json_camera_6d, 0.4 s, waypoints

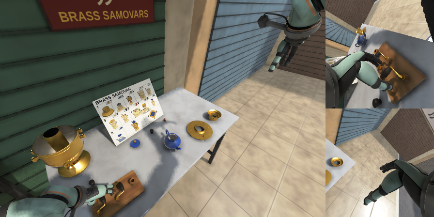R 387 -144 438, -1 77 63, 81 -37 46, 81, tips 13 -10 103, 18 89 104, 3 90 105. L -247 365 532, -13 71 69, -79 34 -50, 62, tips 13 -2 105, 20 -76 105, 5 -76 105. Base. Camera 693, 1 -78 -63
{"right": {"position": [0.387, -0.144, 0.438], "rotation": [-0.587, -0.516, 0.624, 0.809, -0.367, 0.459], "gripper": 0.081, "thumb": [0.013, -0.010, 0.103], "index": [0.018, 0.089, 0.104], "middle": [0.003, 0.090, 0.105]}, "left": {"position": [-0.247, 0.365, 0.532], "rotation": [0.593, 0.612, -0.524, -0.795, 0.338, -0.504], "gripper": 0.062, "thumb": [0.013, -0.002, 0.105], "index": [0.020, -0.076, 0.105], "middle": [0.005, -0.076, 0.105]}, "base": [0.000, 0.000, 0.000]}

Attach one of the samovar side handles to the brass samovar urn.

{"right": {"position": [0.387, -0.144, 0.438], "rotation": [-0.587, -0.517, 0.623, 0.809, -0.367, 0.458], "gripper": 0.081, "thumb": [0.013, -0.010, 0.103], "index": [0.018, 0.089, 0.104], "middle": [0.003, 0.090, 0.105]}, "left": {"position": [-0.248, 0.373, 0.538], "rotation": [0.597, 0.609, -0.523, -0.792, 0.340, -0.508], "gripper": 0.043, "thumb": [0.012, -0.011, 0.105], "index": [0.020, -0.066, 0.105], "middle": [0.005, -0.066, 0.105]}, "base": [0.000, 0.000, 0.000]}
